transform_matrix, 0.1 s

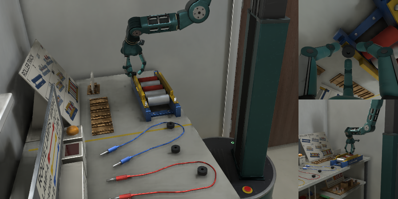R 465 -14 77, 0 -1 -100, -52 85 0, 41, tips 0 -29 152, 25 14 153, -25 14 153. Base. Camera 277 1278 603, 8 -88 -46, -100 -7 -5
matrix: -0.854 -0.520 -0.003 0.465 -0.520 0.854 -0.007 -0.014 0.006 -0.004 -1.000 0.077; gripper: 0.041; thumb: 0.000 -0.029 0.152; index: 0.025 0.014 0.153; middle: -0.025 0.014 0.153
base: 0.000 0.000 0.000

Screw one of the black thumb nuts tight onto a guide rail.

matrix: -0.816 -0.578 0.003 0.465 -0.578 0.816 0.000 -0.013 -0.003 -0.002 -1.000 0.074; gripper: 0.032; thumb: 0.000 -0.028 0.152; index: 0.022 0.012 0.152; middle: -0.022 0.012 0.152
